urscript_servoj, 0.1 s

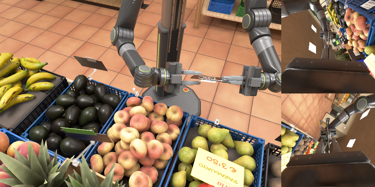R joints 6 25 90 105 -76 -26, 480 -184 322, 24 96 -15, -51 25 82, 26. L joints 41 -6 33 92 -97 -52, 522 -85 318, -34 -94 9, 52 -26 -82, 1. Torso joints 888. Camera 941 -562 880, -63 20 -75, 33 94 -2
servoj([0.0988, 0.4337, 1.5758, 1.8253, -1.3195, -0.4558]) # right
rq_move(195) # right
servoj([0.7242, -0.1012, 0.5733, 1.6021, -1.7017, -0.9089]) # left
rq_move(253) # left
set_torso([0.888])

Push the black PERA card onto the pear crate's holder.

servoj([0.1666, 0.4477, 1.5694, 1.7616, -1.4523, -0.4183]) # right
servoj([0.7701, -0.0923, 0.5640, 1.5443, -1.7560, -0.9297]) # left
rq_move(255) # left
